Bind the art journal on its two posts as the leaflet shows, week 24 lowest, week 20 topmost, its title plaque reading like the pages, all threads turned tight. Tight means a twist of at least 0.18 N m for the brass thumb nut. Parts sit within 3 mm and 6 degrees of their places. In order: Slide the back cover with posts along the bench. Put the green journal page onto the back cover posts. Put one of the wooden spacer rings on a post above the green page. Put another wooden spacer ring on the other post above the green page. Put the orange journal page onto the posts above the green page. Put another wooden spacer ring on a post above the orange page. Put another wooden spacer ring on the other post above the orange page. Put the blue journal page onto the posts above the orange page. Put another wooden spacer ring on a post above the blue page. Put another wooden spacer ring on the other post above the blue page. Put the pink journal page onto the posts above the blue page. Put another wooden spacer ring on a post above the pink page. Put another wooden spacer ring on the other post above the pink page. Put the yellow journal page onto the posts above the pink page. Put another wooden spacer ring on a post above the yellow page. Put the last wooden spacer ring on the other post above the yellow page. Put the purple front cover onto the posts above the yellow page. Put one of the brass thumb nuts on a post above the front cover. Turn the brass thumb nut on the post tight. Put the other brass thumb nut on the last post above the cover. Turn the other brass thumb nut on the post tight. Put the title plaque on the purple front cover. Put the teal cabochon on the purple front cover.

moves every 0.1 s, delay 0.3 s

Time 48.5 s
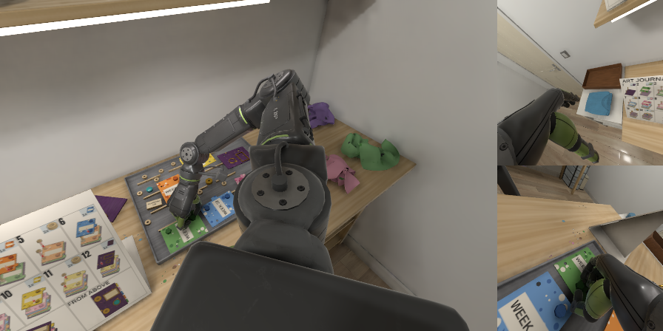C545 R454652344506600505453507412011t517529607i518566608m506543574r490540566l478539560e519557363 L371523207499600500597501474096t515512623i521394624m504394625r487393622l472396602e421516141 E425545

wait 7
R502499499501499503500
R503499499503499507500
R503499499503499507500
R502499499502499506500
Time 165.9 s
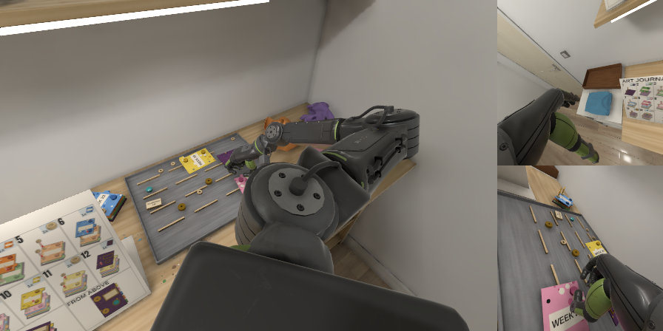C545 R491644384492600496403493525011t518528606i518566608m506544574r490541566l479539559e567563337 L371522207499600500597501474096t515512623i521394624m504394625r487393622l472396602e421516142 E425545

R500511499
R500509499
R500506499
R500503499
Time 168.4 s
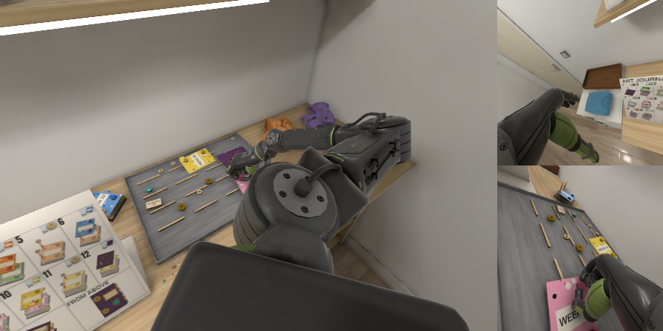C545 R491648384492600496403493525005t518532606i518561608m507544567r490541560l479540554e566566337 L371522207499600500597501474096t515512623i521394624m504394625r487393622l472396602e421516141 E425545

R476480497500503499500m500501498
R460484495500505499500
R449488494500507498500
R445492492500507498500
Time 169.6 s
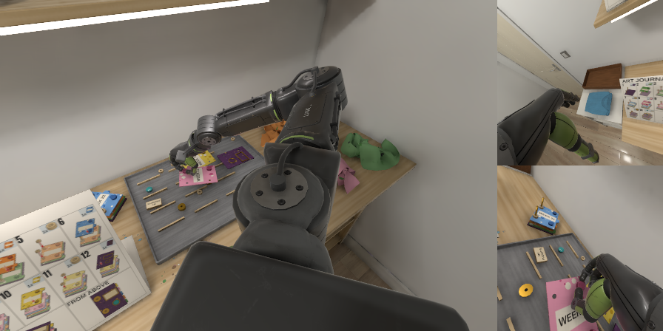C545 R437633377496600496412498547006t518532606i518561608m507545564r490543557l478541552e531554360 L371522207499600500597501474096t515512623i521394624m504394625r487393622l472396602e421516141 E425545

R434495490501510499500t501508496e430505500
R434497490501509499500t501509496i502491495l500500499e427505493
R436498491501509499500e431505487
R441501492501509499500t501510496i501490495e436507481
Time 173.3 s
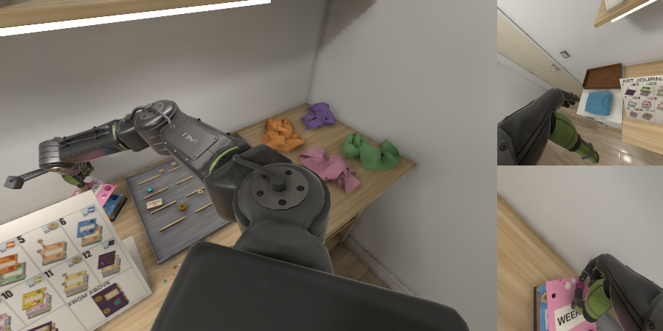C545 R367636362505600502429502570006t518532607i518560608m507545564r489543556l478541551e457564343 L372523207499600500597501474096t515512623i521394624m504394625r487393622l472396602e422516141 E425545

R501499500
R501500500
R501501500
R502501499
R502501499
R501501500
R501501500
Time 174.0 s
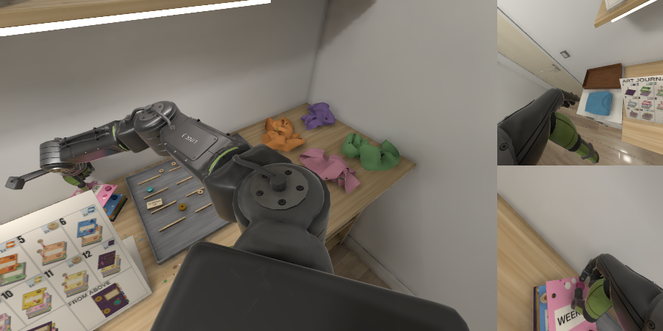C545 R368637362505600502429502570006t518532607i518560608m507545564r489543556l478541551e457564343 L372523207500600500597501474096t515512623i521394624m504394625r487393622l472396602e422516141 E425545

R501501499
hold
R501499499
hold
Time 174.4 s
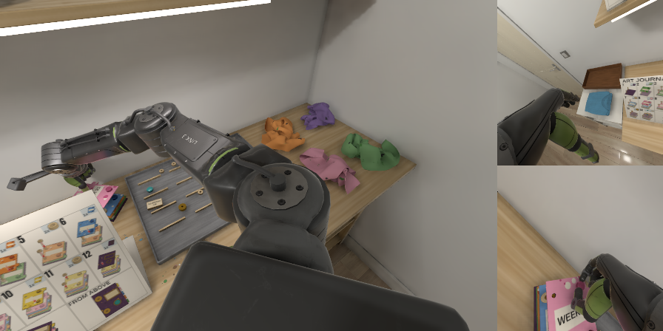C545 R368638362505600502429502570006t518532607i518560608m507545564r489543556l478541551e457565343 L372523207499600500597501474096t515512623i521394624m504394625r487393622l472396602e422516141 E425545

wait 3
R501501500
R501505500
R501508500
R502510500
R502511499
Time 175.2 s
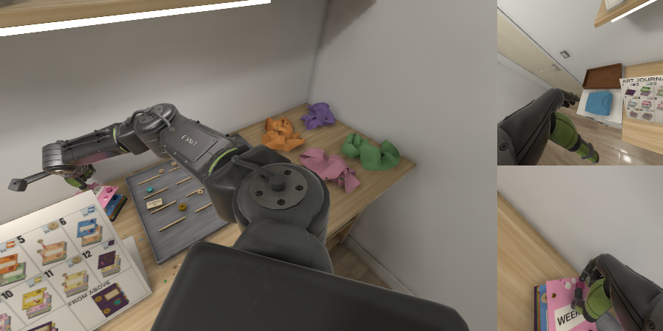C545 R367640362505600502429502570006t518532607i518560608m507545564r489543556l478541551e457566342 L372523207499600500597501474096t515512623i521394624m504394625r487393622l472396602e422516141 E425545

R501510499
R501507500
R501504500t500504498i501496499
Rt500501499i500499499
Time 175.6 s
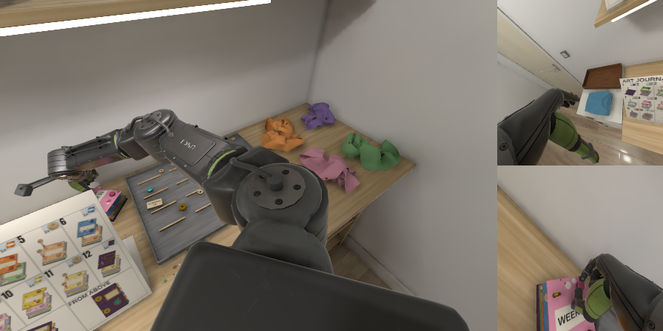C545 R368645362505600502429502570006t518532607i518560608m507545564r489543556l478541551e456569341 L372523207499600500597501474096t515512623i521394624m504394625r487393622l472396602e422516141 E425545

Rt500499500i500501500
Rt500496501i499503500
Rt500495501i500504500
Rt500496500
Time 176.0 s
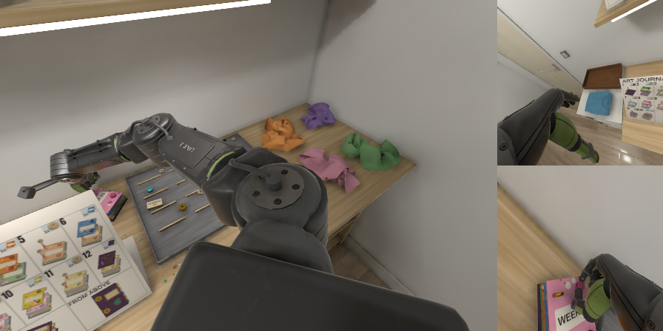C545 R367646362505600502429502570006t518532607i518561608m507545564r489543556l478541551e456570340 L372523207499600500597501474096t515512623i521394624m504394625r487393622l472396602e422516141 E425545

Rt500499499i500503499m500499502r500499502l500499502
Ri500502500
Rm500499504
Rm500500506r500500502l500500502
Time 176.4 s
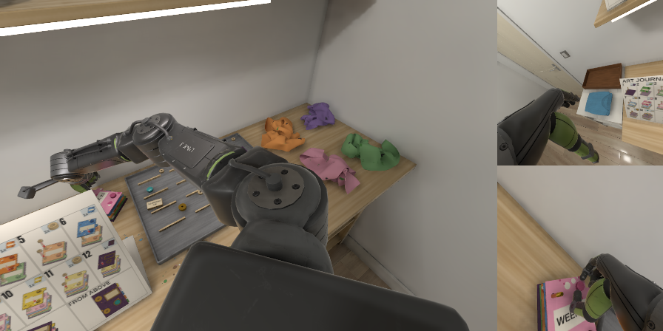C545 R367646362505600502429502570013t518527607i518565608m507544564r489543557l478541552e456570340 L372523207500600500597501474096t515512623i521394624m504394625r487393622l472396602e422516141 E425545

Rm500500506
Rm500500505r501497504l501498503
Rt499501500m500500503r501497504l501498503
Rm500500502r500498504l501499503
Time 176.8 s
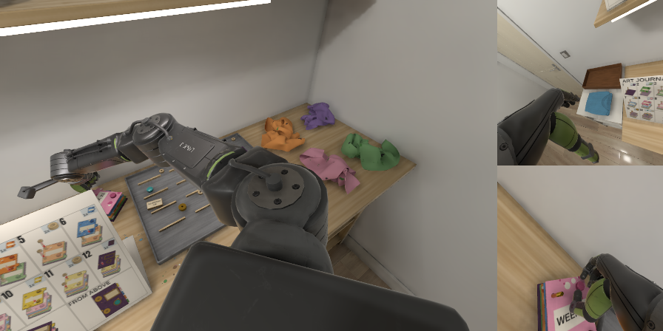C545 R367646362505600502429502570012t518528606i518566608m507544570r490542560l478540554e456570340 L372523207499600500597501474096t515512623i521394624m504394625r487393622l472396602e422516141 E425545

R501497499r500500502
R502486499m500500501r500500502l501500502
R502474499r500501501e503484507
R504465501500499501500r500501501l500500502
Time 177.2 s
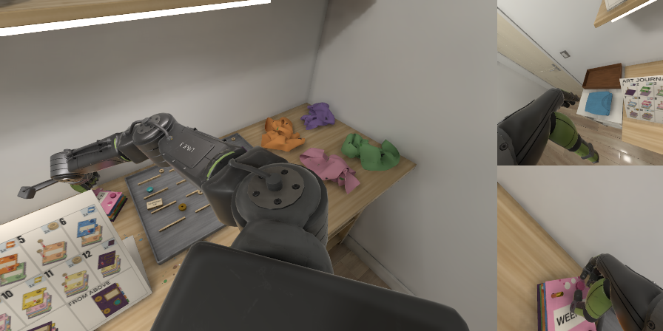C545 R367646362505600502429502570011t517528606i518566608m507543573r490539564l479539558e456570340 L372523207499600500597501474096t515512623i521394624m504394625r487393622l472396602e422516141 E425545

R507465503500496500500i500499500r500501501
R515474509501489501500t500503499i500496499m500500499r500501500l500501500
R524488515502481501500t501500500i499499500m499500500r500500501
R534502523502474501500
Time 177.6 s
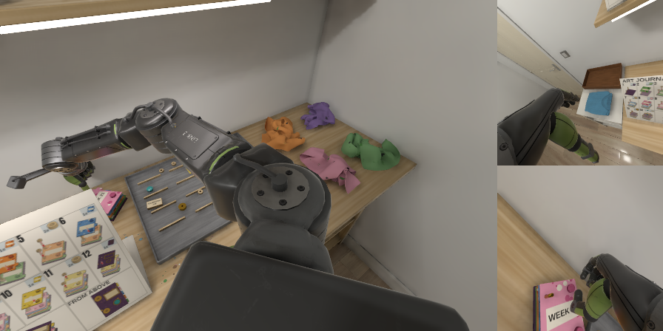C545 R369633363504600502427502568011t517529606i518566608m507543574r490540565l479539560e460561345 L372522207500600500597501474096t515512623i521394624m504394625r487393622l472396602e422516141 E425545

R539511527502470502500t500499500i500501500m500500501
R538514526503471502500l500500501
R534513522503474501500
R530512519503476500500
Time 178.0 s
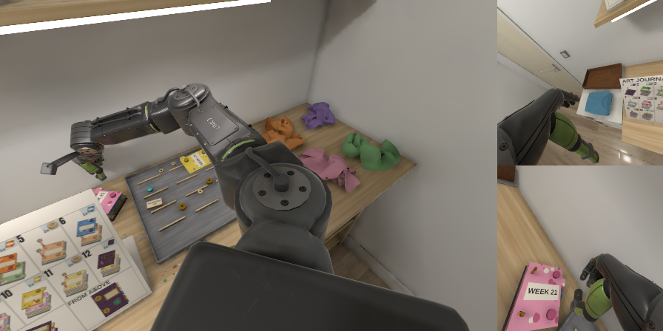C545 R381632372501600507408498539010t518529606i517565608m506543574r490540566l479540559e477561356 L372522207500600500597501474096t515512623i521394624m504394625r487393622l472396602e422516141 E425545

R529510520504477500500
R529510520504477500500
R530510521504476500500e517519500
R532511522505474500500e513521498
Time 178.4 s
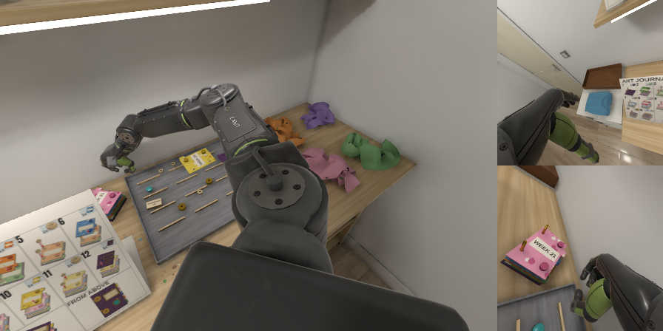C545 R394638382497599511400496503010t517529606i518565608m506543574r490540566l479540560e489564360 L371522207499600500597501474096t515512623i521394624m504394625r487393622l472396602e422516141 E425545

R534512522505473500500
R529512519505476499500
R522511514504481499500
R515508508503488499500
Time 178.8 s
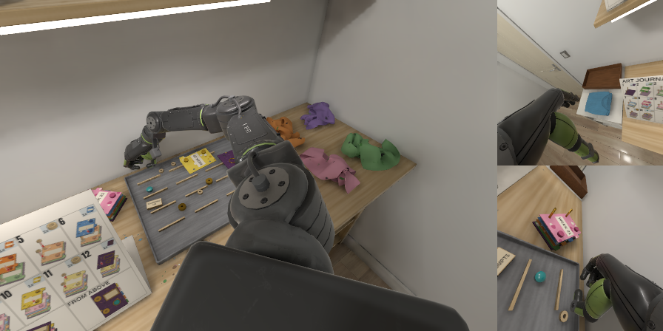C545 R407643392492599515406497467010t517529606i518565608m506543574r490540566l479540560e494571360 L371522207499600500597501474096t515512623i521394624m504394625r487393622l472396602e421516141 E425545

R509505504502493500500
R504502501
hold
hold
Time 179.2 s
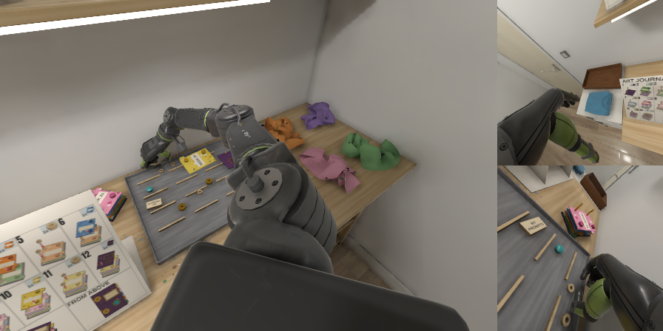C545 R414648397489598517414499449010t517529606i518565608m506543574r490540566l479540560e493575359 L371522207500600500597500474096t515512623i521394624m504394625r487393622l472396602e422516141 E425545

R501498499
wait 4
R501503499
R501508498501500499500
R500511497
R500510498
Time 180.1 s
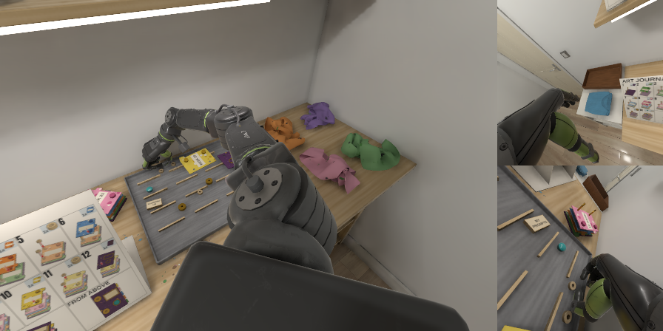C545 R414648397489598517414499448010t517529606i518565608m506543574r490540566l479540560e492575358 L371522207499600500597501474096t515512623i521394624m504394625r487393622l472396602e421516141 E425545

R501507499
R501505499
hold
hold
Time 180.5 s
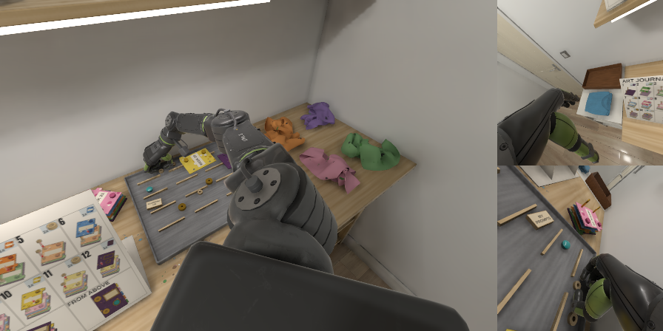C545 R414653397490598518414501448010t517529606i518565608m506543574r490540566l479540560e490578357 L371522207499600500597501474096t515512623i521394624m504394625r487393622l472396602e422516141 E425545

R501499499
Rt500505500i500495500
R500498498
hold
Rt500499500i500499500
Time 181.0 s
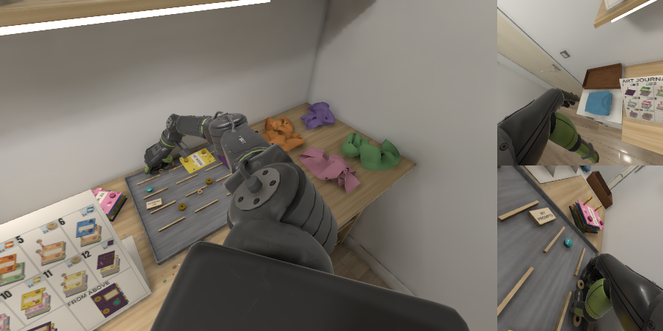C545 R414654397490598518414501448010t517529606i518565608m506543574r490540566l479540560e489579356 L371522207499600500597501474096t515512623i521394624m504394625r487393622l472396602e422516141 E425545

Rt500500499i500498498m500500499r500500498l500500498
Rm500500497r500500497
Rt500502499i500497499l501500497
Rm500500497r500500497
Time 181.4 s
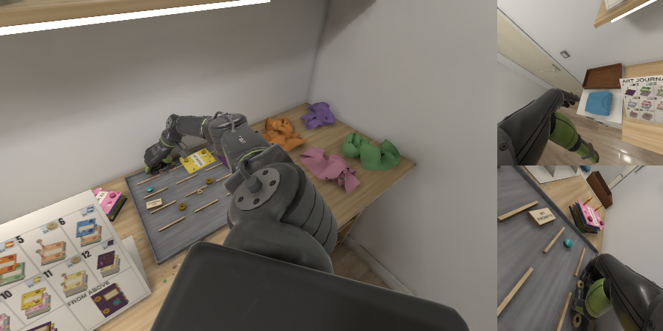C545 R414654397490598518414501448006t517532606i518561608m506543574r490540566l479540560e489579356 L371522207499600500597501474096t515512623i521394624m504394625r487393622l472396602e422516141 E425545

Rm500500497r500500497l501500498
Rt500502499i500497499m500500497l500500498
Rm500500497r500501498
hold
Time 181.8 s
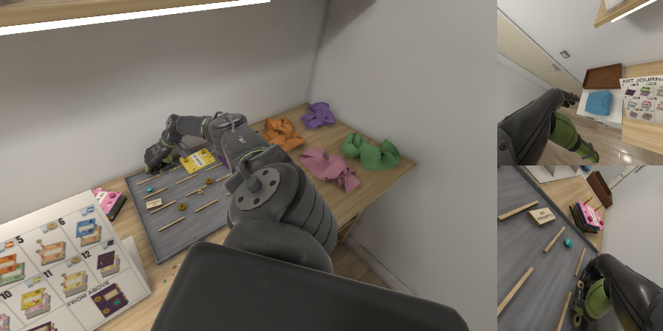C545 R414654397490598518414501448005t517532606i518561608m507543571r490540563l479540557e489579356 L371522207499600500597501474096t515512623i521394624m504394625r487393622l472396602e422516141 E425545

hold
R501498498
Rr499501499l500501499
hold
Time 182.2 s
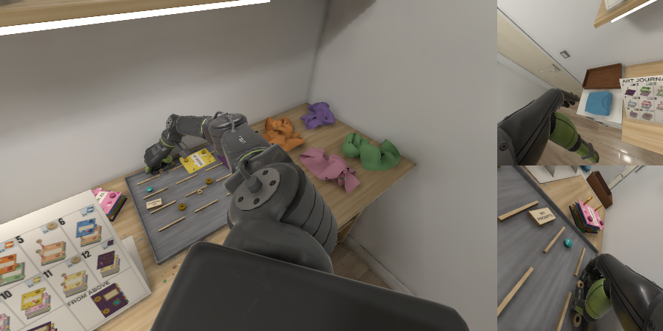C545 R414654397490598518414501448004t518533606i518561608m507543567r491541561l479540555e489579356 L371522207499600500597501474096t515512623i521394624m504394625r487393622l472396602e422516141 E425545

hold
R501488498
R500477497
R496471492
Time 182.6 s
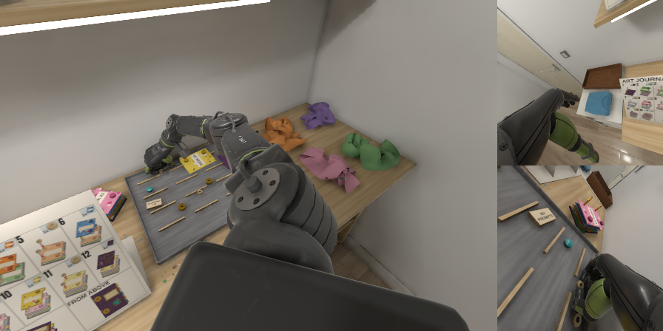C545 R414654397490598518414501448004t518533606i518561608m507543567r490542560l478541554e489578357 L371522207499600500597501474096t515512623i521394624m504394625r487393622l472396602e422516141 E425545

R491470484499500500500
R484471473498500500500e504483506
R479474464498500499500
R475477458498500499500
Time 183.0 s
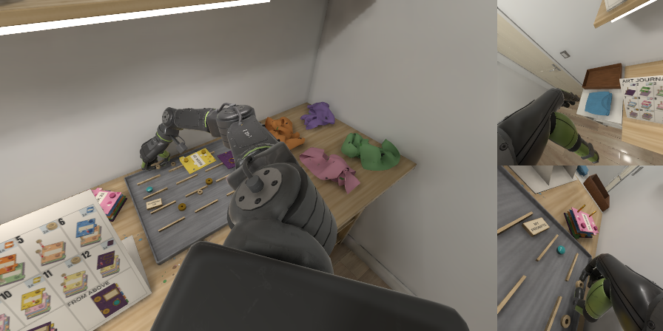C545 R412644393490598518414500448004t518533606i518561608m507543567r490542560l478541554e494573359 L371522207499600500597501474096t515512623i521394624m504394625r487393622l472396602e421516141 E425545

R473481456498500499500
R471487453498499499500
R470492453498500499500
R471496454498500499500
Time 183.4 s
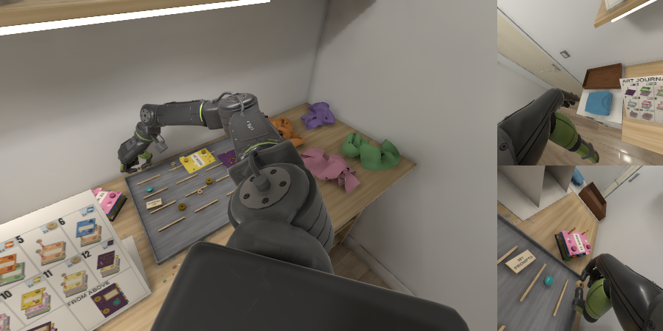C545 R401634377491598515414500448004t518533606i518561608m507543567r490542560l478541554e494568361 L371522207500600500597500474096t515512623i521394624m504394625r487393622l472396602e421516141 E425545

R473499456498500499500e475499493
R477501461498500500500
R481501469498500500500
R488502479
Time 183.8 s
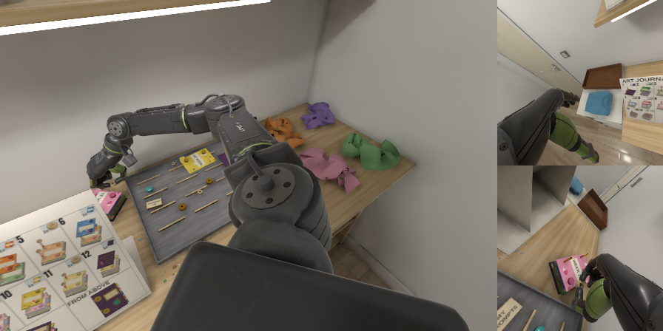C545 R389633357493599512415501448004t518533606i518561608m507543567r490542560l478541554e485568358 L371522207499600500597501474096t515512623i521394624m504394625r487393622l472396602e422516141 E425545

R493501488
R498500494
hold
hold
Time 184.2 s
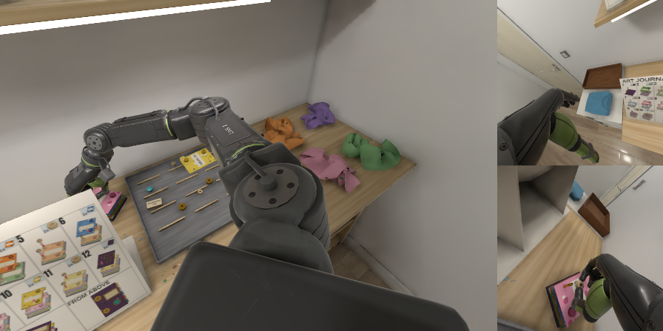C545 R383634348494599511415500448004t518533606i518561608m507543567r490542560l478541554e479568356 L371522207499600500597501474096t515512623i521394624m504394625r487393622l472396602e422516141 E425545

hold
hold
Rt500501500i501496498
hold
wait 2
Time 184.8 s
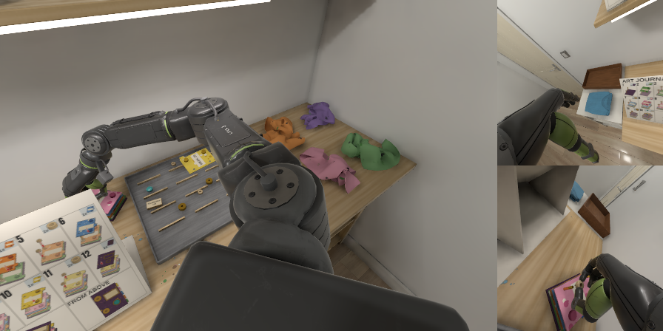C545 R383634347493599510415500448004t518533606i518561608m507543567r490542560l478541554e479568356 L371522207499600500597501474096t515512623i521394624m504394625r487393622l472396602e422516141 E425545

hold
R503500499
R504502498
R505502497
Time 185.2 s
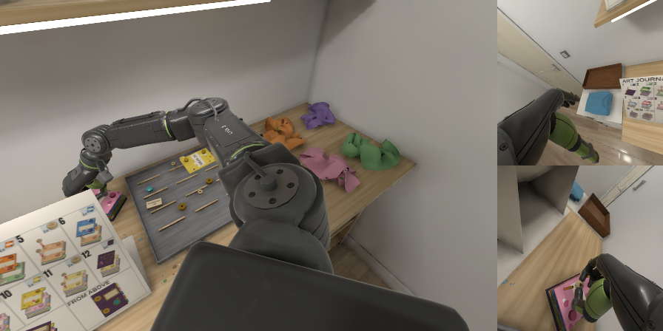C545 R383634347493599510415500448005t518532606i518560608m507543567r490542560l478541554e479568356 L371522207499600500597501474096t515512623i521394624m504394625r487393622l472396602e422516141 E425545

R504502498
R503502499
R501502499
R501502499
